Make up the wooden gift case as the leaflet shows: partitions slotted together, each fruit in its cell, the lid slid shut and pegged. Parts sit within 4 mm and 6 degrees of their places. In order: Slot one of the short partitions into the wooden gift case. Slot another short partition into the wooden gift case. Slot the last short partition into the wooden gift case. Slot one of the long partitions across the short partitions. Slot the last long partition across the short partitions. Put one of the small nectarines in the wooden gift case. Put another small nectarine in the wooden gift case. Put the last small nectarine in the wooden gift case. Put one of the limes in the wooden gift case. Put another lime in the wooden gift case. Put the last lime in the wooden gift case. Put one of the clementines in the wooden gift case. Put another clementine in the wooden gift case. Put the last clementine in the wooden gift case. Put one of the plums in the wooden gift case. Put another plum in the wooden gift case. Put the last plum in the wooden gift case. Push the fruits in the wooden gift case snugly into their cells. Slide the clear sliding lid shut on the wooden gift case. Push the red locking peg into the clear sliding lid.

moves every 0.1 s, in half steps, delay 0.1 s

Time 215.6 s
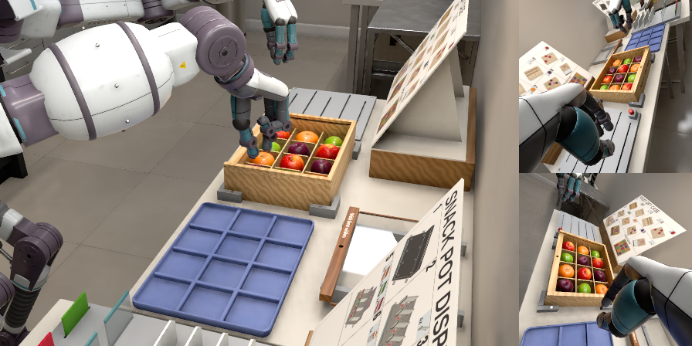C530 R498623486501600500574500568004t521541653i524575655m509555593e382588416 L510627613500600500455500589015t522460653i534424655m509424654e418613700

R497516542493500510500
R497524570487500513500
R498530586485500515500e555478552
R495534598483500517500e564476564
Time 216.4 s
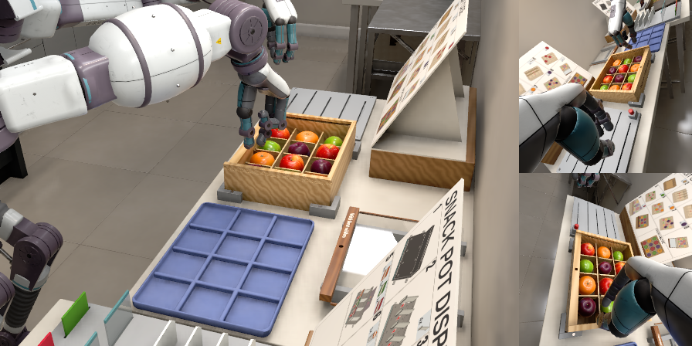C530 R496634514482597483571525566004t521541653i524575655m509555593e400583435 L510627613500600500455500589015t522460653i534424655m509424654e418614700

R497534522496500504500
R496522504
R498506500
hold
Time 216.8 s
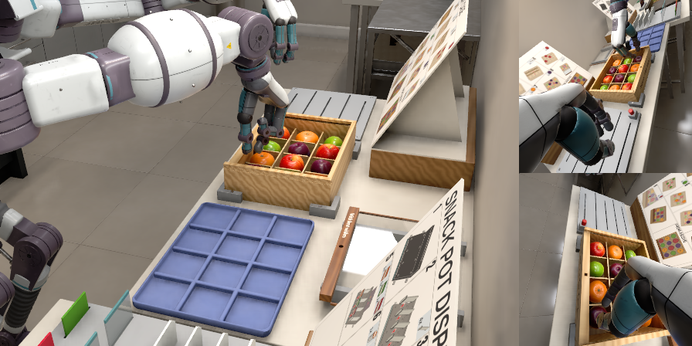C530 R495641520477595479570531564004t521541653i524575655m509555593e404584440 L510627613500600500455500589015t522460653i534424655m509424654e418613700

hold
R494518502
R490534501
R490536497
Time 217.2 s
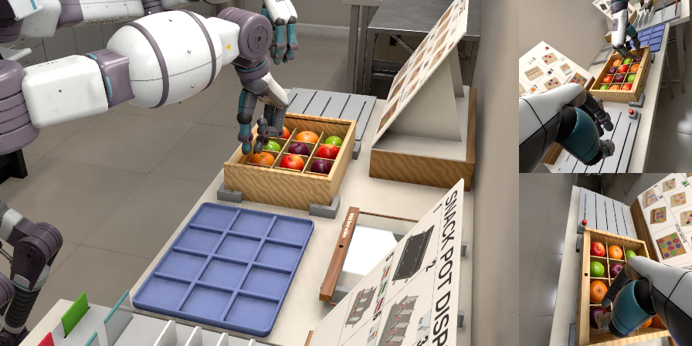C530 R494642520478595479570531564004t521541653i524575655m509555593e404585440 L510627613500600500455500589015t522460653i534424655m509424654e418613700

R496524496
R497514492
R497506490
R499496490e496490496
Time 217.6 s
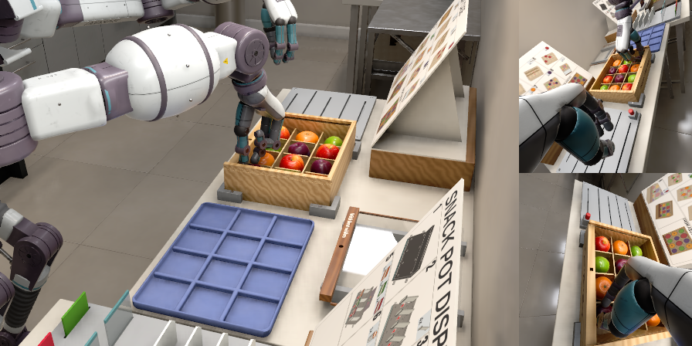C530 R493647520478595479570531565003t521541653i524574655m509555593e403588438 L510627613500600500455500589015t522460653i534424655m509424654e418613700

R502482496
R506458504
R509444515502500500500
R516448535514496497500
